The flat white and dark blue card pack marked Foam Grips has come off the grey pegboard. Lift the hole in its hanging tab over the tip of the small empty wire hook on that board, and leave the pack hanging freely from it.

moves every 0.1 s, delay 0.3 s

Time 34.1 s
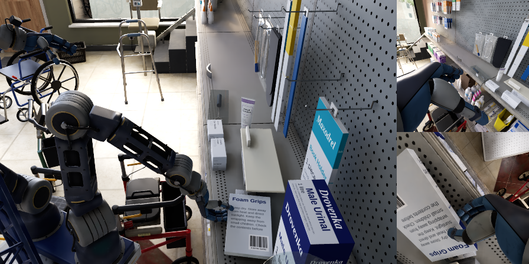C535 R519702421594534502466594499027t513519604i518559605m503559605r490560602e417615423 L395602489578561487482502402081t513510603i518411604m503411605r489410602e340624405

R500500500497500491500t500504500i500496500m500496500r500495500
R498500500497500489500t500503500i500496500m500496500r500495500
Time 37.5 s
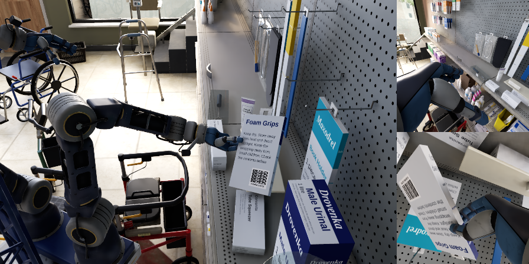C535 R529652448577457453560574531009t513527604i517549605m503548605r489545603e418615421 L395602489578561487482502402081t513510603i518411604m503411605r489410602e340624405

R507476529514509496500
R506478529514510497500
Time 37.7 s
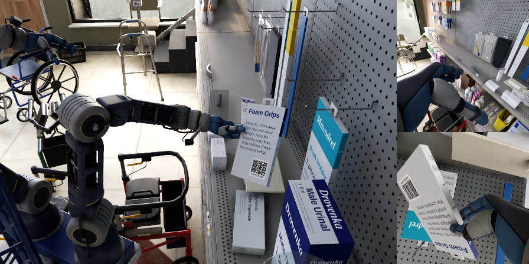C535 R531647454571459443566567534009t513527604i517549605m503548605r489545603e426616421 L395602489578561487482502402081t513510603i518411604m503411605r489410602e340624405

R505480529514510497500e540516517
R504483530514510498500
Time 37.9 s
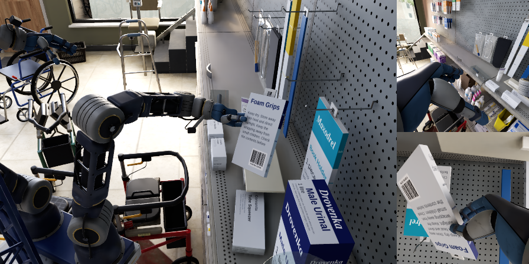C535 R533642461566464434570561537009t513527604i517549605m503548605r489545603e434617422 L395602489578561487482502402081t513510603i518411604m503411605r489410602e340624405

R503486530514510499500
R501488530514510500500
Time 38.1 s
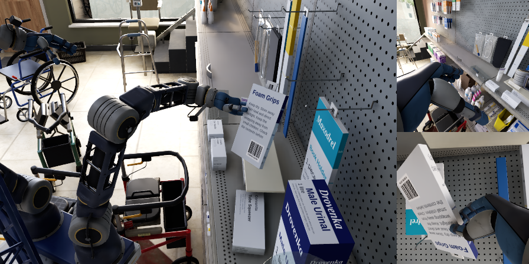C535 R534638467560471425574556537009t513527604i517549605m503548605r489545603e443620425 L395602489578561487482502402081t513510603i518411604m503411605r489410602e340624405

R501490528513510501500
R504493522510508501500
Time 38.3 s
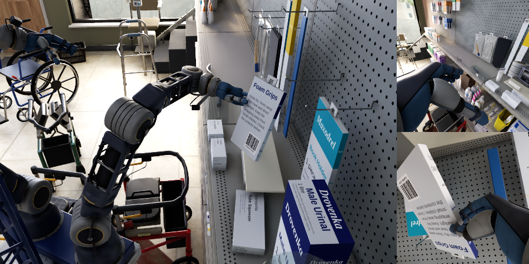C535 R534635474553479418577551537009t513527604i517549605m503548605r489545603e451624430 L395602489578561487482502402081t513510603i518411604m503411605r489410602e340624405

R508496514507505500500
R510497506504503499500
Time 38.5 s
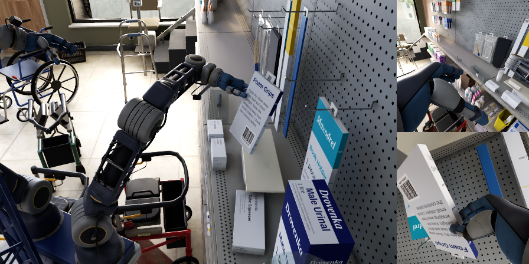C535 R534633481547489412580548537009t513527604i517549605m503548605r489545603e457629438 L395602489578561487482502402081t513510603i518411604m503411605r489410602e340624405

R509498501
R506498499
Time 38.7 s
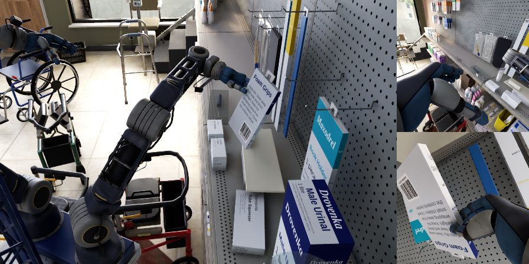C535 R536632485542496409581546535009t513527604i517549605m503548605r489545603e461634446 L395602489578561487482502402081t513510603i518411604m503411605r489410602e340624405

hold
hold
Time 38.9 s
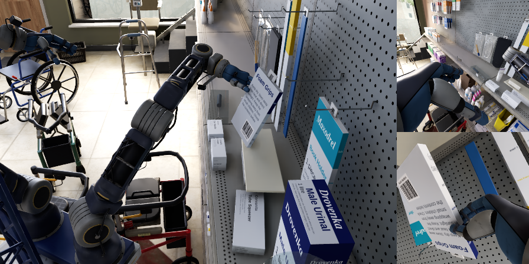C535 R538632486540498408582545535009t513527604i517549605m503548605r489545603e463637450 L395602489578561487482502402081t513510603i518411604m503411605r489410602e340624405

Rt498518493m500497499
hold
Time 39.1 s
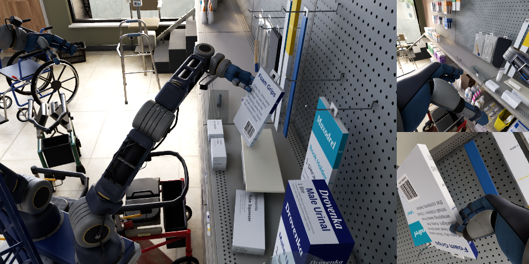C535 R539632486540498408582545535009t513527604i517549605m503548605r489545603e464638451 L395602489578561487482502402081t513510603i518411604m503411605r489410602e340624405

hold
hold
hold
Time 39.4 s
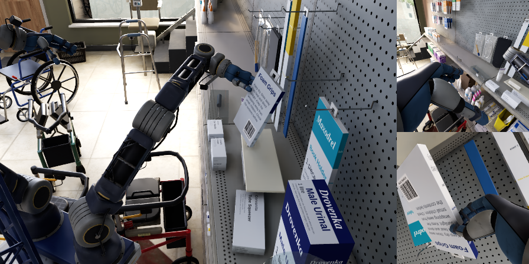C535 R539632486540498408582545535009t513527604i517549605m503548605r489545603e464638451 L395602489578561487482502402081t513510603i518411604m503411605r489410602e340624405

R505500499498500501500
R511502500496500502500
R513503501496500502500
